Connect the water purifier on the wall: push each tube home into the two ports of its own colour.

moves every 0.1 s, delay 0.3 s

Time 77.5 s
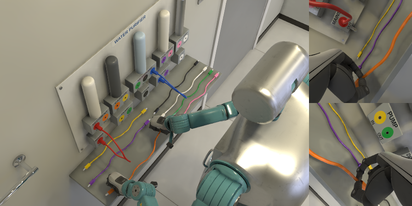C554 R509828452511597522415498553000t519535607i524551608m507544563e594782454 L462830384466594496565520427000t518464606i519449608m506455562e515774300

R507468496499483503500t500508496i502492495 L528472507492518499500t501485492
R505462500499482502500 L522468515492517500500
R503457502500482502500t500510495i502491494e503485529 L518465520492517500500
R502455502500482502500t500511494i502490493e500482530 L517465521493518500500
R502455502500482502500t501513493i503488492e499481528 L517465522493518500500
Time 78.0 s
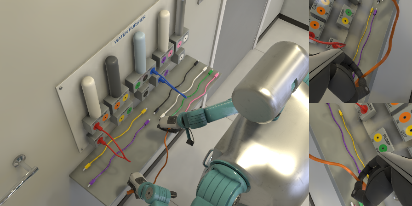C554 R515817447499597523403493525000t518535607i519551608m507545563e604781463 L482819380469595494540507409000t518464606i519449608m506455562e508762289

R502455502499482503500t501514492i503487491e498480527 L517464522493518500500
R502455502499482503500t501515491i503486490 L518464522492518500500
R502455503499482502500 L518465522492518500500
R501457504500482502500 L514466522493517500500
R498462505500483503500 L509469523495517500500
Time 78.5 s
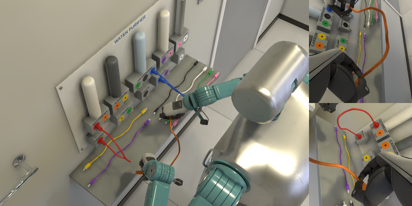C554 R516794448487597521401488492000t518535607i519551608m507545563e605772478 L491800391466594492508495401000t518464606i519449608m506455562e497762300

R493470507499483502500 L498476525498517500500
R487479511499484502500 L485483528501517499500
R481488515500484502500 L473491530503516498500
R477495517500485502500 L463497531506516498500
R475498519499485503500 L458499532508516498500
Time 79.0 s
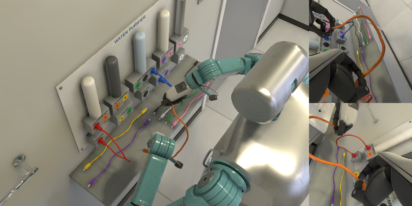C554 R515773450476596515410484460000t518536606i519551608m507545563e603759490 L496784403462592494477484404000t518464606i519449608m506455562e486762321

R475500520499485503500 L457500532508516498500
R475500519500487502500 L460500531507514498500
R477500517500489502500 L463500528506512498500
R480500515500493501500 L469500523504508499500
R482500514500497501500 L475500518
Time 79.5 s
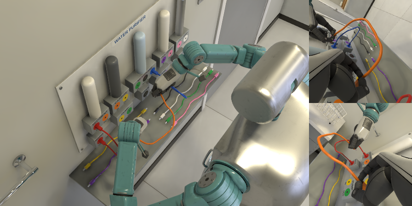C554 R503770459469595506425480437000t518536606i519551608m507545563e598753493 L478782420467593514449494414000t519464606i519449608m506455562e481757327

R488500510 L485500512
R495500505 L494500505
hold
L500500499
hold
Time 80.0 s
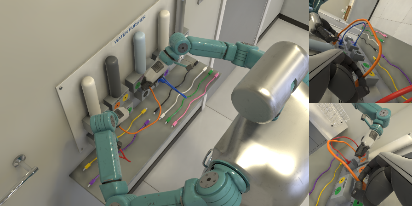C554 R493770466467594503433478429000t518536606i519551608m507545563e590750493 L463782432471593523439500421000t519464606i519449608m506455562e478754338

hold
hold
L497500499
L495500498
L493500498
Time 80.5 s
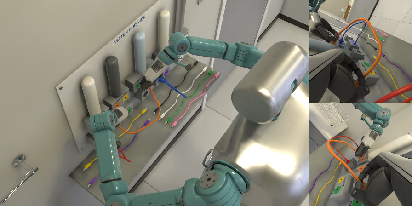C554 R493770466467594503433478429000t518536606i519551608m507545563e590750492 L463782432471593523439500421000t519464606i519449608m506455562e478754338

L493501499
L495501500
L497500502
L496498505
L495497508
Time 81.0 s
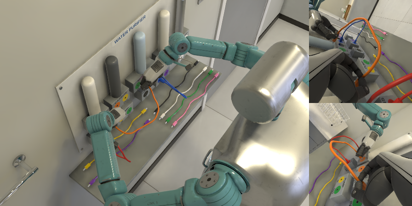C554 R493770466467594503433479429000t518536606i519551608m507545563e590750493 L460782431471593523439500421000t519464606i519449608m506455562e478753338

L494497507
hold
hold
hold
L493500504500499500500
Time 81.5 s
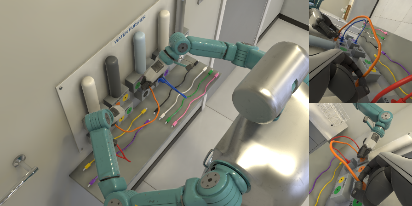C554 R493769466467594503433479429000t518536606i519551608m507545563e590750492 L460781433471593523439500421000t519464606i519449608m506455562e478753340

L490499505499498500500
L488499506499497500500
L486499507500497500500
L486499507500497499500
L484498506500497500500
L484498507
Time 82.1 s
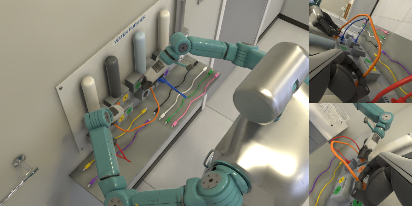C554 R493769466467594503433478429000t518536606i519551608m507545563e590750492 L459781434471593521440499420000t519464606i519449608m506455562e477752342

hold
L484498506501498500500
hold
hold
L489498504
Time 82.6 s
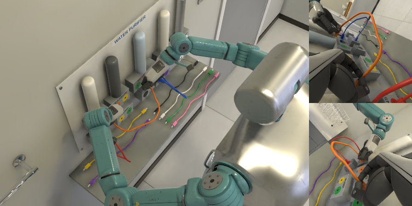C554 R494769466467594503433478429000t518536606i519551608m507545563e590750492 L459781434472594519442499419000t519464606i519450607m506455562e477752343

L494499502
R496502502 L499499500
L503499498
L503500498
L503500499
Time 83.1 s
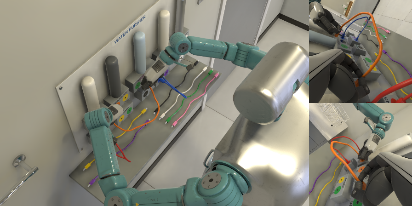C554 R493769466467594503433478429000t518536606i519551608m507545563e590750493 L459781434472594520443500418000t519464606i519449608m506455562e477752342

hold
L503500499
hold
Lt501487493i503512491m500500501
L502500499t500494496i501503495m500500504
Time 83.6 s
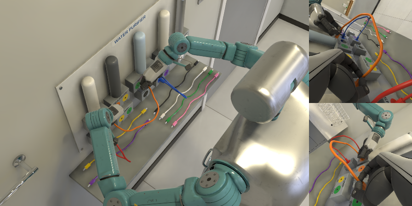C554 R493770466467594503433479429000t518536606i519551608m507545563e590750492 L459781434471594520444500417000t518464606i519449608m506455562e477753341

L501500499t499502499i499492499m500501509
L501500500t499505500i498489499m500501507
L503497499t500506501i499489500
L505492496t500505501m500500502
L507487492t500502500i500498500m500500502
L508485488502499498500m500500504
R494501491502499499500 L505485480504499494500t500499500i500501500
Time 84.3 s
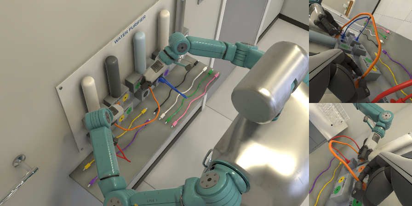C554 R493770466467594503433479429000t518536606i519551608m507545563e590750492 L459781433472594520443500418005t518468606i518439607m506456570e477752341

R484503475506497497500 L497486471505498491500
R476505461509496496500 L486488464506498491500
R473505456510496496500 L474492462505498492500
R473506458510496497500 L467494463504499494500
R475506461509496497500 L466495464503499494500
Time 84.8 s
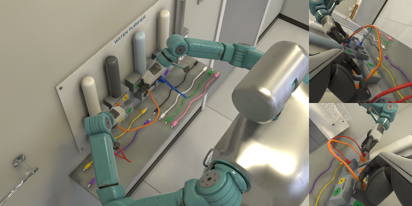C554 R490770462469595506434482427000t518536606i519551608m507545563e586749491 L462773425478595524445508417007t518469606i518437608m506456574e477752331

R478510471507496498500 L473496471502499496500
R482514485 L485498484501500498500
R485518497501499500500 L495499495500500499500
R487519503500500500500
R490515504
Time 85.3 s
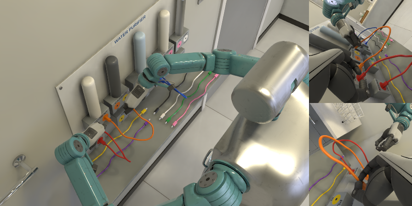C554 R477774442474595519439499421000t518536606i519551608m507545563e566746479 L447770407488594530449520417007t518469606i518437608m506456574e477749319

R495508502
hold
hold
hold
hold
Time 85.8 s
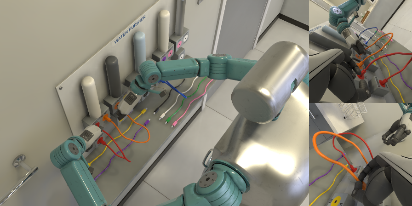C554 R471782442474594520439500421000t518536606i519551608m507545563e563747474 L446770405489595531449521417007t518469606i518437608m506456574e477748318

hold
R500499499
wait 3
R499502503
R499504505
R499505507
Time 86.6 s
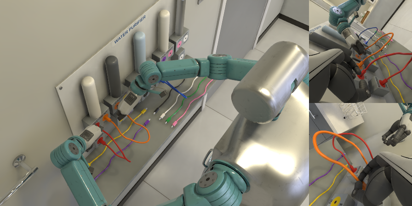C554 R471782442474594520439500421000t518536606i519551608m507545563e563747474 L446769405489595530449521417007t518469606i518437608m506456574e477748318

R499503507
R499502505
R498500503
R497497503
R496495504
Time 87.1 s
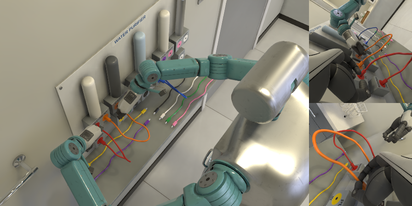C554 R470783445474594520439500421000t518536606i519551608m507545563e563747475 L446769405489595530449521417007t518469606i518437608m506456574e477748318

R495493505
R495493506
R495495506 L499501501
hold
Rt501515492
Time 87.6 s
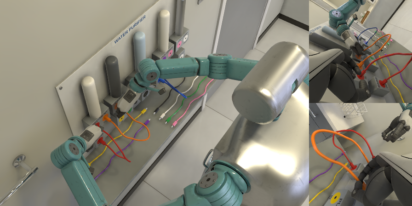C554 R470782445474595520439500420000t518536606i519551608m507545563e563747474 L446769405488595531449521417007t518469606i518437608m506456574e477748318

hold
hold
R495498507499501499500
R493498509498502498500
R491498511498503498500
R490499513499504498500
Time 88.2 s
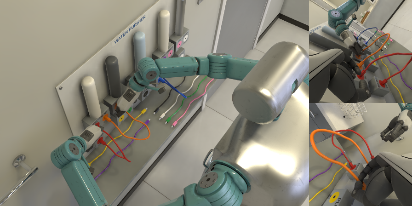C554 R470781446474595520440500420000t518536606i519551608m507545563e562746475 L446769405488595531449521417007t518469606i518437608m506456574e477748318

R488499515499504498500
R487499516499503498500
R490499514499502499500
hold
hold
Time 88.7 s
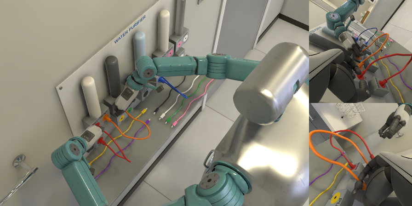C554 R469781446479596517437500423000t518536606i519551608m507545563e560744473 L447769405488594531449521417007t518469606i518437608m506456574e477748318

R494499510
R497499506
R501500502
R503500499
R503500498
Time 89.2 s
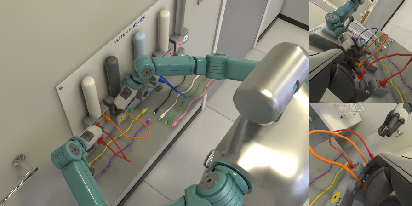C554 R468781446480597516436500423000t518536606i519551607m507545563e560744473 L447769405488594531449521417007t518469606i518437608m506456574e477748318

hold
hold
hold
Rt501513492i503488491m500500501 L499512495501495500500t500499499i500501499
R501500499t500507496i501497496m500501503 L498524491501489501500t501495498i501505498m500500498
Rt499498499i499507499m500499508 L498530488502487501500t500499499i500502499m499500500
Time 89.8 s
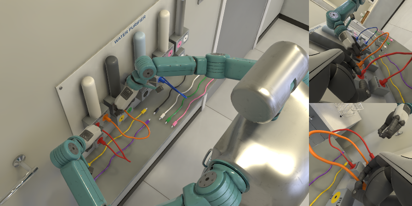C554 R469781446480597517435500424000t518536607i519551608m507545563e561745473 L446770406489595530449521417007t518469606i518437608m506456574e477748319

R501498499t500495500i499511499m500499507 L498529488502487500500t501494498i501506498m500500498
R503493497i499511500 L498529489502487500500t499502501i499499501m500500501
R507487494500501500500t500498501i499505501m500500502 L498529489502486501500
R517486490500504500500m500500502 L498530489502486501500i499497502
R527489487500508500500m500500504 L498530489502487500500
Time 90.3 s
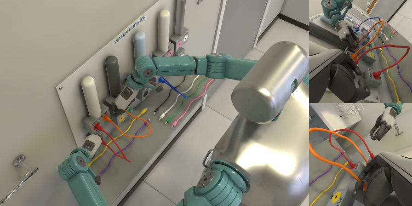C554 R469781446480597516435500424001t517534606i519557607m507544569e561745473 L445781401483594530464523410003t518466605i518440606m506456573e483753310

R537494484500512500500 L498528490502487500500
R545498481500515500500 L498527491501487501500
R549499480500517500500 L498525491501487501500
R549499479500518499500 L499524491502487500500
R548499480499518499500e514512502 L499522492502487500500
